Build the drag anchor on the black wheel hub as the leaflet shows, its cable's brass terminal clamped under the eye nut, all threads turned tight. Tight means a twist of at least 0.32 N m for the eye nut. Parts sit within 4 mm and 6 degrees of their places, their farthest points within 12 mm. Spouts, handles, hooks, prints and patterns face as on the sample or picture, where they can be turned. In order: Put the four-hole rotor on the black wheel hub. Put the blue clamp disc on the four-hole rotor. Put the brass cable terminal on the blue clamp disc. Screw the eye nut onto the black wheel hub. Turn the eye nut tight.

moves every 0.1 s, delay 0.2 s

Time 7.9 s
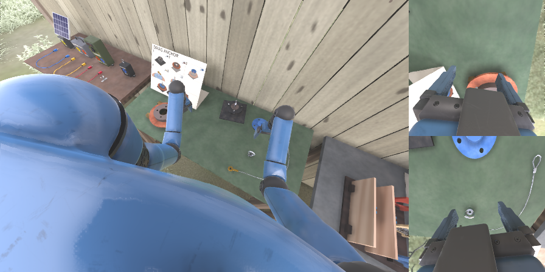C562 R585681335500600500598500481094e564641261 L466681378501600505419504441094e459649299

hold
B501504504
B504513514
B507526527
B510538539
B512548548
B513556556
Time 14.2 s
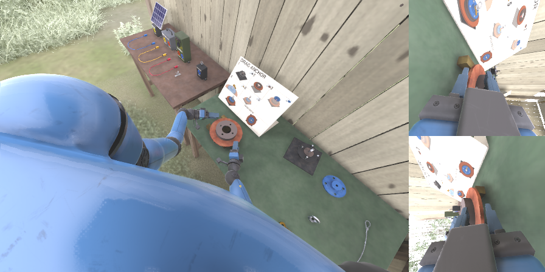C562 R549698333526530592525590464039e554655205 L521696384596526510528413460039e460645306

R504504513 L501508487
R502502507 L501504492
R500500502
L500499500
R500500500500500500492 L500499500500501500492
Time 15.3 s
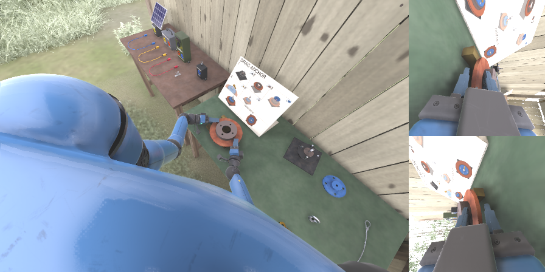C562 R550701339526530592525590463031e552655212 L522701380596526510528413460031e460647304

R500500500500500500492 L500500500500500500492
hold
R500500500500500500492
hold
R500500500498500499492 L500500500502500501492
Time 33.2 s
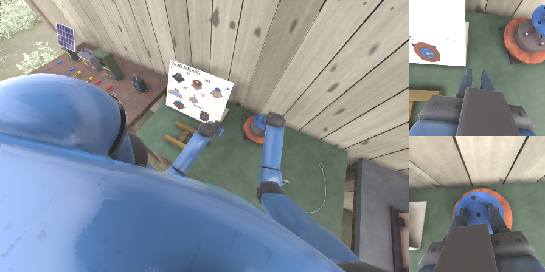C562 R594678367524576560593501463051e561645255 L523684355538577552581500441023e453655262

R499497499
hold
hold
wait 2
R500500499
R501502498
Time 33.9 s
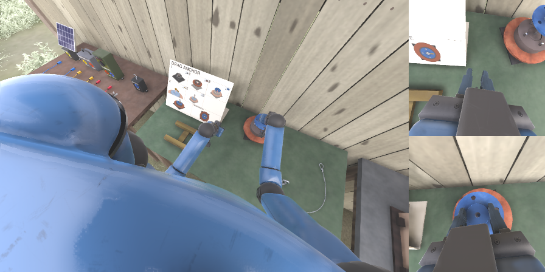C562 R594678367524576560593501463051e561645255 L523684355538577552581500441023e453655262

R500502498
R500502499
R499502499
R499501499
R499500500
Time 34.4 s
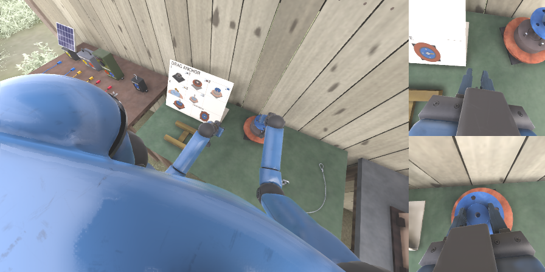C562 R594681367524576560593501463051e561645255 L523684355538577552581500441023e453655262

R499498500
R498497498500500500500
hold
R501498497
R502498498
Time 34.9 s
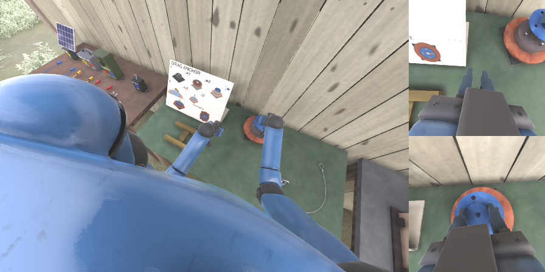C562 R594681367524577560593501463051e561645255 L523684355538577552581500441023e453655262

R502498500
R501500501
R500502500
R500504499
R500504499
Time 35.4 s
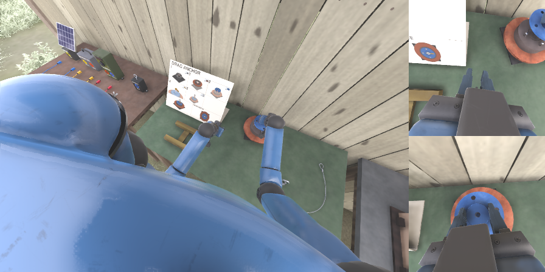C562 R595682367523577560593501463051e562645255 L523684355538577552581500441023e454655262

R500504499
R500503499
R500503499
R500503499
R500503499
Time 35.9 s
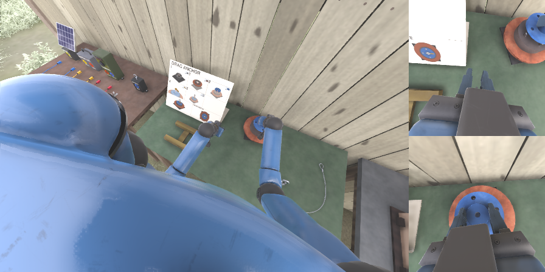C562 R594685367523577560593501463051e561645255 L523684355538577552581500441023e454655262

R500503499
R500503499
R500503499
R499504499
R499504499
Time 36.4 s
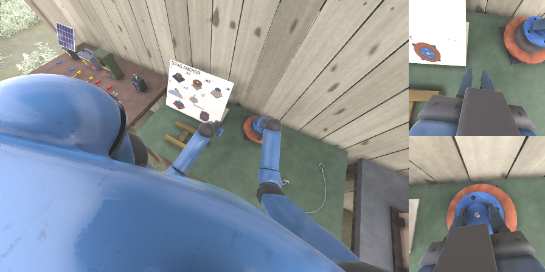C562 R594688367523577560593501463051e561645254 L523684355538577552581500441023e454655262

R499503499
R499502499
R499502499
hold
hold
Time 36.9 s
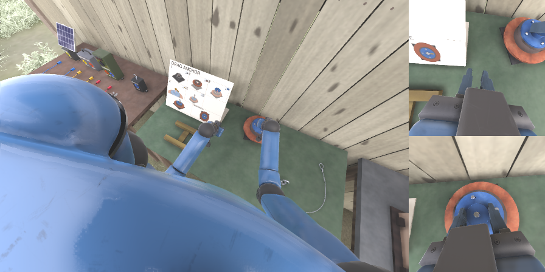C562 R594691367524577560593500463051e561645254 L523684355538577552581500441023e453655262

hold
R500500499500500500510
R500500499500500500508
hold
hold
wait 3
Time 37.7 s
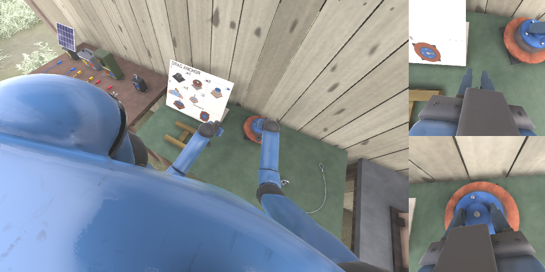C562 R594691367524577560593500463059e561645254 L523684355538577552581500441023e454655262

hold
R500500500
R500498499 L501500497500501501503
R498487496 L505503483499507502500
R497477491 L509506469498512503500
R501474484500501500500 L510506463498514502500
R508479477500503500500 L511506461498515502500
R518486469500505500500 L511506461498516502500
